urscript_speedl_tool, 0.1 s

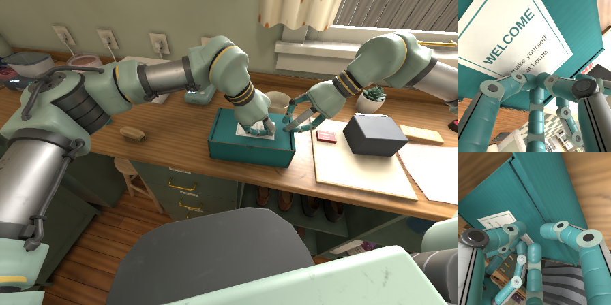R 177 339 388, -55 83 9, 28 28 -92, 21, tips 0 -20 146, 14 8 145, -17 10 146. L 107 348 373, 50 85 14, 29 -31 90, 0, tips 0 11 145, 5 -2 144, -8 -1 146. Base. Camera 445, 0 77 64, 100 0 0

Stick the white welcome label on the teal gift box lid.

speedl(in_tool([0.000, 0.000, 0.000, 0.00, 0.00, 0.00]), a=5) # right
rq_move(201) # right
set_thumb([0.000, 0.000, 0.000]) # right
set_index([0.000, 0.000, 0.000]) # right
set_middle([0.000, 0.000, 0.000]) # right
speedl(in_tool([0.127, -0.019, -0.067, 0.00, 0.00, 0.00]), a=5) # left
rq_move(255) # left
set_thumb([0.000, 0.000, 0.000]) # left
set_index([0.000, 0.000, 0.000]) # left
set_middle([0.000, 0.000, 0.000]) # left
set_base([0.000, 0.000, 0.00])
